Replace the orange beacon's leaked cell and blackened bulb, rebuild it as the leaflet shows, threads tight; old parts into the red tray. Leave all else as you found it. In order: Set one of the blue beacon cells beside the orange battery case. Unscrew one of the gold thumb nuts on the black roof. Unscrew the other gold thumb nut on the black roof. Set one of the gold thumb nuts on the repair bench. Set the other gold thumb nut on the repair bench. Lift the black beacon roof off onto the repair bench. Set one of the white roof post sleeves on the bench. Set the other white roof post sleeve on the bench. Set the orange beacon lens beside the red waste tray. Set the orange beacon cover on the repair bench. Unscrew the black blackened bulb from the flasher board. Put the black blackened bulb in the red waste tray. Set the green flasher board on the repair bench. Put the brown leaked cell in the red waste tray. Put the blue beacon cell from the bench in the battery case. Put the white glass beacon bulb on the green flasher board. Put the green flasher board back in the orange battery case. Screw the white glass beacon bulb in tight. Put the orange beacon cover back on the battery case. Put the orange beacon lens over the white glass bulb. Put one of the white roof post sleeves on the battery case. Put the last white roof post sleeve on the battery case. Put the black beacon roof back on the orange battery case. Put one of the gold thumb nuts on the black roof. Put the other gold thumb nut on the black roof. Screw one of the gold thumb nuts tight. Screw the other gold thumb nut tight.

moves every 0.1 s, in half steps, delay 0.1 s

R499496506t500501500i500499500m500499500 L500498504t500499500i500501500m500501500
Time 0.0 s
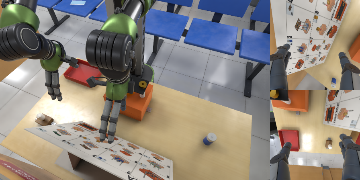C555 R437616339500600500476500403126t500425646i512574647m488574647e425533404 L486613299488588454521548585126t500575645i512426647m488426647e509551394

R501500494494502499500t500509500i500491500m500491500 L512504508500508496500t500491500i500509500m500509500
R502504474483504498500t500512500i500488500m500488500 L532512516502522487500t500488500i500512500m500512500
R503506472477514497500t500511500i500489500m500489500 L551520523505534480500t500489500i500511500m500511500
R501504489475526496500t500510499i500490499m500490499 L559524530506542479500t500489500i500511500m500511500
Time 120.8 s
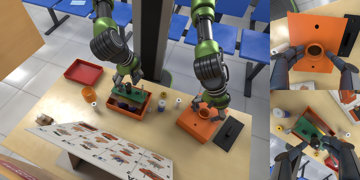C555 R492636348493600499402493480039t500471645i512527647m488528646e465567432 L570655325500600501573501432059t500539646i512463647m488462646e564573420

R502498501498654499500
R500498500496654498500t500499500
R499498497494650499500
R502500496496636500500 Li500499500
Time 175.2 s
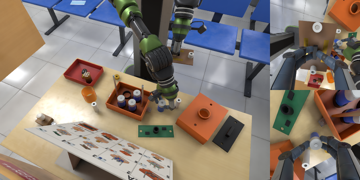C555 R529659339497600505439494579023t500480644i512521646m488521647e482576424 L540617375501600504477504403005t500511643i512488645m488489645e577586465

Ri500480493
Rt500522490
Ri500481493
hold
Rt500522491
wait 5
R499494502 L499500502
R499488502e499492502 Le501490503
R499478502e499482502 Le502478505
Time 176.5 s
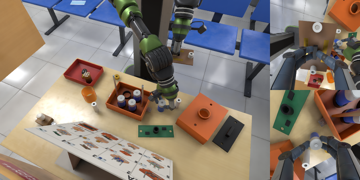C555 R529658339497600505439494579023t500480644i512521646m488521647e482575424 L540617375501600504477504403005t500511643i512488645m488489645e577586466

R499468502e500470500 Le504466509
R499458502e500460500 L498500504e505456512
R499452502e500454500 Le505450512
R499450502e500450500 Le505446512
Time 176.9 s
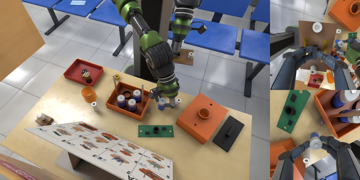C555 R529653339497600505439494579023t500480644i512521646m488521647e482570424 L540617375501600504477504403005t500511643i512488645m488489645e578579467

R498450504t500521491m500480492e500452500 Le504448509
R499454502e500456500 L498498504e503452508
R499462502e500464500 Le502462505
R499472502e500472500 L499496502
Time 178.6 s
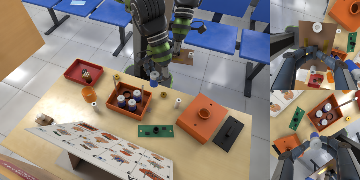C555 R513613346497600503440496580023t500480644i512520646m488521647e471570439 L540617375501600504477504403005t500511643i512488645m488489645e579570469

R398570547
R412614541502504501500
R424634535501504503500
R433638531499504502500
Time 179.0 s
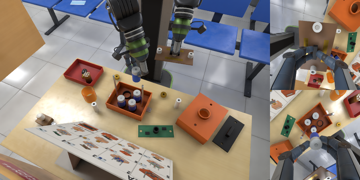C555 R497624353497600504442495582023t500480644i512521646m488521647e464573449 L539617376501600504477504403005t500511643i512488645m488489645e579570469

R444634526
R463620520
R480600512
R493566505
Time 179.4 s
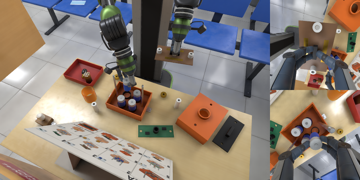C555 R489645357497600504444494582023t500480644i512521646m488521647e463574452 L539617375501600504477504403005t500511643i512488645m488489645e579570468

R497536501
R499514502
hold
hold
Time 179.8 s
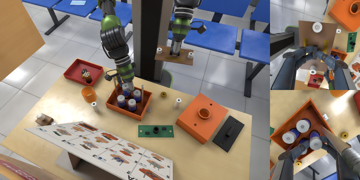C555 R488652357496600504444495583023t500480644i512521646m488521647e463574451 L539617375501600504477504403005t500511643i512488645m488489645e579570469

hold
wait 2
R500498500501500503500
R502500501504500506500
R502504501
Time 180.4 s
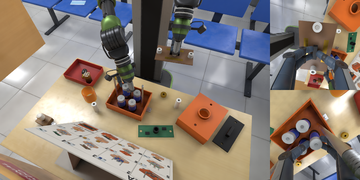C555 R488652357496600504444494583023t500480644i512521646m488521647e463574451 L539617376501600504477504403005t500511643i512488645m488489645e579570469

R502508501
R500512500
R499512502
R499514502
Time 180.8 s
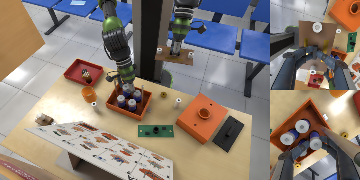C555 R488654357494600506444492582023t500480644i512521646m488521647e463573449 L539617375501600504477504403005t500511643i512488645m488489645e579570469

R499512502
R499514502
R499510502
R501506503
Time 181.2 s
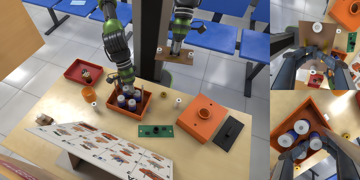C555 R488656357494600506444492582023t500480644i512520646m488521646e463573449 L539617375501600504477504403005t500511643i512488645m488489645e579570469

hold
hold
hold
hold
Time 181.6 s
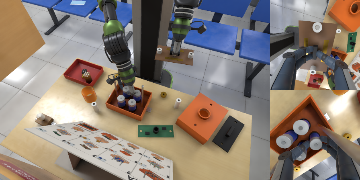C555 R488657357494600506444492582023t500480644i512520646m488521646e464573448 L539617375501600504477504403005t500511643i512488645m488489645e579570469

R499498502
Rt500511497i500490497m500489497
Rt500500501i500499500m500499500
Rt500499500i500501500m500502500
Rt500498499i500503500m500503500
Rt500497499i500504500m500504500
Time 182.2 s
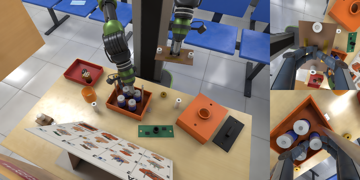C555 R488657357494600505444492582027t500478645i512522647m488522647e464573448 L539617376501600504477504403005t500511643i512488645m488489645e579570469

Ri500504500
Rm500503500
Rt500498501
Rt500498501
Rt500498501
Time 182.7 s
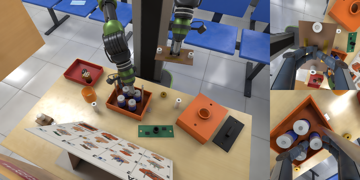C555 R488657357494600506444492582037t500473645i512526647m488527647e464573448 L539617375501600504477504403005t500511643i512488645m488489645e579570468

Rt500498500
hold
R499484502
R499454502
R497420501 L483498494
R496388500500502500500 L455498477500504500500
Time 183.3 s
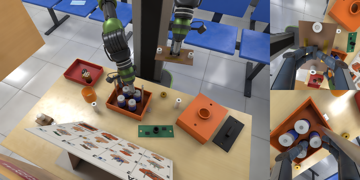C555 R488651357494600505444492582037t500472645i512526647m488527647e463573450 L539617375501600504477504403005t500511643i512488645m488489645e579570468

R487366498500504500500 L419500457500508500500
R479354496500506500500 L388502439499512502500
R455364486500510500500 L367502426499514502500
R421392474500518500500 L356500421499514502500
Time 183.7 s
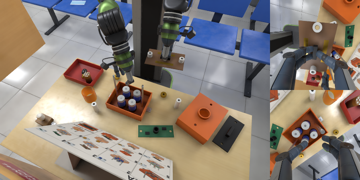C555 R485629356494600505446493584037t500472645i512526647m488527647e462574453 L524617367501600504472504404005t500511643i512488645m488489645e574574453

R387434461500526500500 L353500419500514500500
R364476454500532500500 L352500421500514500500
R354508451498534499500 L366508428499514502500
R353528450498536499500 L394520444499512502500
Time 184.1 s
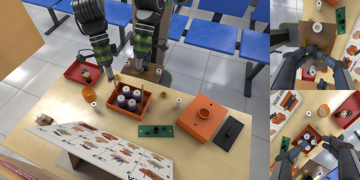C555 R466622348496600506460493591037t500472645i512526647m488527647e459573448 L500618353502600504464504407005t500511643i512488645m488489645e560575433

R353538450498536499500 L430526465
R354542451498536499500 L464522482
R354544451497536501500 L488514494
R354544451497536501500
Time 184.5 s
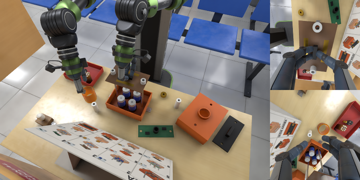C555 R442629340498600506479494598037t500472645i512526647m488527647e454571439 L491622348502600504461504408005t500511643i512488645m488489645e554574427

R353544450499534502500 Li500524488
R354542448499534502500
R354542448499534502500
R355542449497536501500
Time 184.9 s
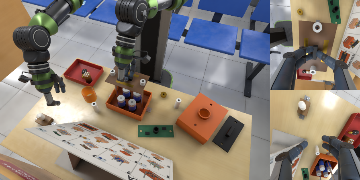C555 R415637330500600506501494600037t500472645i512526647m488527647e445564427 L491623348501600503461504408005t500511643i512489645m488489645e555574427

R367540453497532501500
R387532461497528501500
R420522473499520502500 Lt500477489i500523488
R455510486
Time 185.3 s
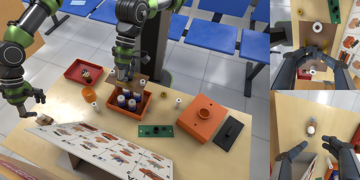C555 R398643324501600506515494599037t500472645i512526647m488527647e433551411 L491623348501600503461504408005t500511643i512489645m488489645e555574427

hold
Lt500477488i500522489m500522488
Lt500478488i500520489m500521489
Lt500478489i500520490m500520489
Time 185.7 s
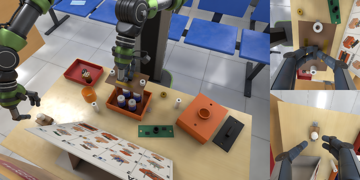C555 R396643323501600506517494598037t500472645i512526647m488527647e431548409 L491622348501600503461504408006t500512644i512489645m488489645e555574427

Lt500479489i500519490
Lm500520490
R504496502
R505496503
hold
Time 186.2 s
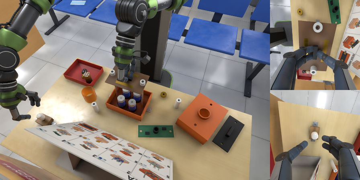C555 R396643323500600506517494598037t500472645i512526647m488527647e431548409 L491623348501600503461504408006t500512644i512489645m488489645e555574427

hold
hold
L501498503497500501500
L500500504493502501500
L502502505488502501500
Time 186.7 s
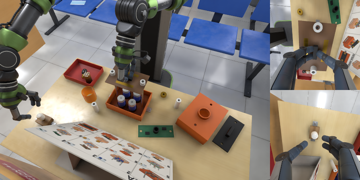C555 R396643323500600506517494598037t500472645i512526647m488527647e431548409 L491622348501600503461503408006t500512644i512489645m488489645e555574428

L502506505
L503510504
L501512503
L502514501498500499500
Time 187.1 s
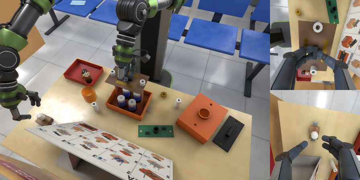C555 R396643323500600506517494598037t500472645i512526647m488527647e431548409 L491624349501600498461499408006t500512644i512489645m488489645e556574430

hold
hold
hold
hold
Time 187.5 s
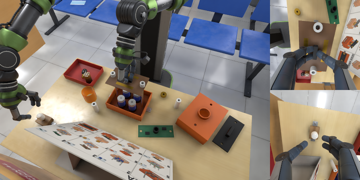C555 R396643323500600506517494598037t500472645i512526647m488527647e431548409 L491625348501600498461498408006t500512644i512489645m488489645e556574430

L501520503i500518491m500519491
L501544503
L501562503
L502568501
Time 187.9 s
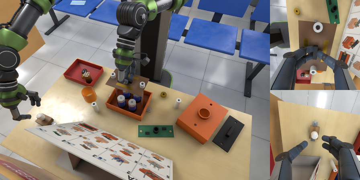C555 R396643323500600506517494598037t500472645i512526647m488527647e431548409 L491629349502600498461499408006t500512644i512489645m488489645e556574430

L502570501
L502570501
L502570501
L501568503
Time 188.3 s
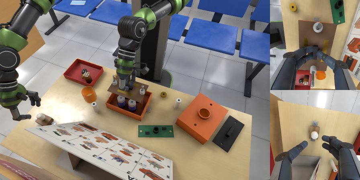C555 R396643323500600506517494598037t500472645i512526647m488527647e431548409 L491641348502600498461499408006t500512644i512489645m488489645e556574429

L501556503
L501540503
L502522501
hold
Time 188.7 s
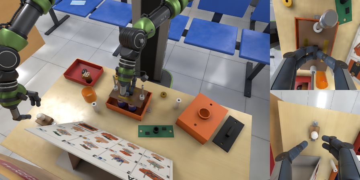C555 R396643323500600506517494598037t500472645i512526647m488527647e431548409 L491650348502600498460499408006t500512644i512489645m488489645e555574428

hold
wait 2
Lt500489495i500509496m500510496
Lt500499500i500501500m500501500
Lt500502500i500499500m500499500
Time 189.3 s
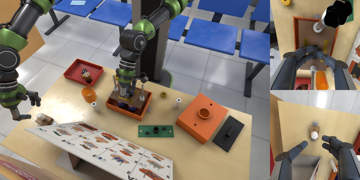C555 R396643323500600506517494598037t500472645i512526647m488527647e431548409 L491651348501600498461498408007t500513644i512488645m488488645e555574428

Lt500503500i500498500m500497500
Lt500503500i500497500m500497500
Lt500508500i500491500m500491500
Lt500511501i500488501m500488501
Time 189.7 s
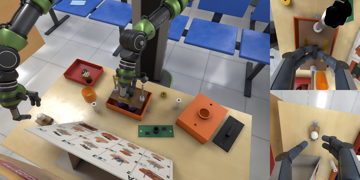C555 R396643323500600506517494598037t500472645i512526647m488527647e431548409 L491651348501600498461498408015t500517644i512485645m488484645e555574428

Lt500510501i500489501
Lt500507501m500493501
hold
Li500498500
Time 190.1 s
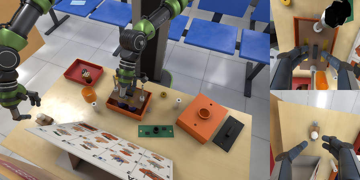C555 R396643323500600506517494598037t500472645i512526647m488527647e431548409 L491651348501600498461498408037t500528646i512474646m488474646e555574428

hold
Lm500499500
hold
L502482501
L502454501
L507418495500498500500
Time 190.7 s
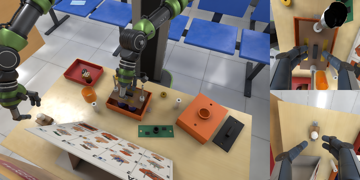C555 R396643323500600506517494598037t500472645i512526647m488527647e431548409 L491648348501600498461498408037t500528646i512473646m488473646e555574428

L518388482502494501500
L531372464502490501500
L544368448504486500500
L561388428506480501500
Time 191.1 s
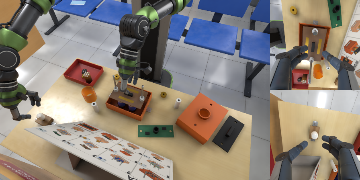C555 R396643323500600506517494598037t500472645i512526647m488527647e431548409 L495630344501600498465499406037t500528646i512473646m488473646e556574428

L576424406507474499500
L585482399507472499500
L577542405507474499500
L567590422504478500500
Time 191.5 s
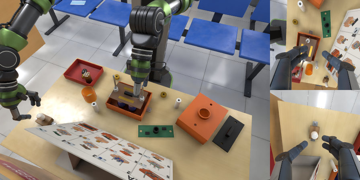C555 R396643323500600506517494598037t500472645i512526647m488527647e431548409 L508625327501600504480504402037t500528646i512473646m488473646e554572419

L556620434504480500500
L549634444503482499500
L545640447503484499500
L541632454501486498500
